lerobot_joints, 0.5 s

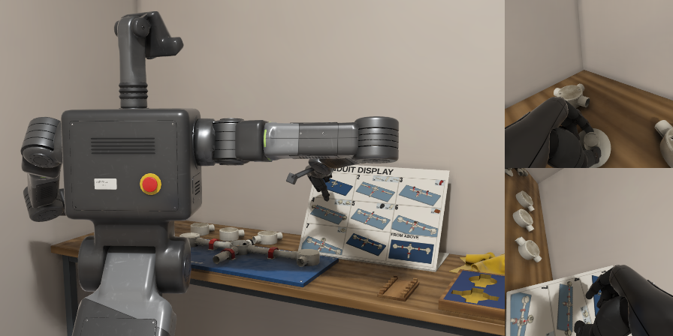R joints 82 105 -95 129 28 -24 33, 411 -439 204, 50 -27 -82, 83 43 36, 22, tips 15 21 124, 16 72 125, 7 44 74, -10 40 66, -21 39 59. L joints 51 26 -63 74 10 -50 105, 658 129 27, 38 -42 -82, -82 -57 -9, 9, tips 15 -30 124, 16 -64 125, 7 -44 69, -10 -40 61, -21 -40 56. Torso joints 297. Base. Camera -1348 -410 540, 98 10 -15, 10 -100 -1
{"right_j1.pos": 81.9, "right_j2.pos": 105.2, "right_j3.pos": -95.1, "right_j4.pos": 128.7, "right_j5.pos": 27.8, "right_j6.pos": -24.2, "right_j7.pos": 33.1, "right_grip.pos": 23, "right_thumb_x.pos": 15.1, "right_thumb_y.pos": 21.0, "right_thumb_z.pos": 124.2, "right_index_x.pos": 15.5, "right_index_y.pos": 72.4, "right_index_z.pos": 125.5, "right_middle_x.pos": 6.5, "right_middle_y.pos": 43.6, "right_middle_z.pos": 74.2, "right_ring_x.pos": -9.7, "right_ring_y.pos": 40.4, "right_ring_z.pos": 65.8, "right_little_x.pos": -21.4, "right_little_y.pos": 38.6, "right_little_z.pos": 59.1, "left_j1.pos": 51.1, "left_j2.pos": 25.8, "left_j3.pos": -63.1, "left_j4.pos": 74.4, "left_j5.pos": 10.1, "left_j6.pos": -50.1, "left_j7.pos": 104.5, "left_grip.pos": 9, "left_thumb_x.pos": 15.0, "left_thumb_y.pos": -29.8, "left_thumb_z.pos": 124.1, "left_index_x.pos": 16.1, "left_index_y.pos": -63.6, "left_index_z.pos": 125.3, "left_middle_x.pos": 6.7, "left_middle_y.pos": -43.6, "left_middle_z.pos": 69.2, "left_ring_x.pos": -9.9, "left_ring_y.pos": -40.4, "left_ring_z.pos": 61.2, "left_little_x.pos": -21.2, "left_little_y.pos": -40.0, "left_little_z.pos": 55.7, "t1.pos": 297.1, "forward.pos": 0.0, "left.pos": 0.0, "turn_left.pos": 0.0}

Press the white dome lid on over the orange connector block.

{"right_j1.pos": 81.9, "right_j2.pos": 105.1, "right_j3.pos": -95.3, "right_j4.pos": 128.7, "right_j5.pos": 27.7, "right_j6.pos": -24.1, "right_j7.pos": 33.2, "right_grip.pos": 23, "right_thumb_x.pos": 15.2, "right_thumb_y.pos": 20.8, "right_thumb_z.pos": 124.2, "right_index_x.pos": 15.4, "right_index_y.pos": 72.3, "right_index_z.pos": 125.4, "right_middle_x.pos": 5.7, "right_middle_y.pos": 43.7, "right_middle_z.pos": 73.7, "right_ring_x.pos": -9.7, "right_ring_y.pos": 40.5, "right_ring_z.pos": 66.0, "right_little_x.pos": -21.2, "right_little_y.pos": 38.6, "right_little_z.pos": 59.1, "left_j1.pos": 51.9, "left_j2.pos": 26.5, "left_j3.pos": -63.2, "left_j4.pos": 76.0, "left_j5.pos": 11.2, "left_j6.pos": -51.5, "left_j7.pos": 104.2, "left_grip.pos": 0, "left_thumb_x.pos": 17.2, "left_thumb_y.pos": -48.2, "left_thumb_z.pos": 118.2, "left_index_x.pos": 18.2, "left_index_y.pos": -46.3, "left_index_z.pos": 119.4, "left_middle_x.pos": 6.7, "left_middle_y.pos": -43.7, "left_middle_z.pos": 64.2, "left_ring_x.pos": -9.9, "left_ring_y.pos": -41.4, "left_ring_z.pos": 57.0, "left_little_x.pos": -21.4, "left_little_y.pos": -41.1, "left_little_z.pos": 52.7, "t1.pos": 297.5, "forward.pos": 0.0, "left.pos": 0.0, "turn_left.pos": 0.0}
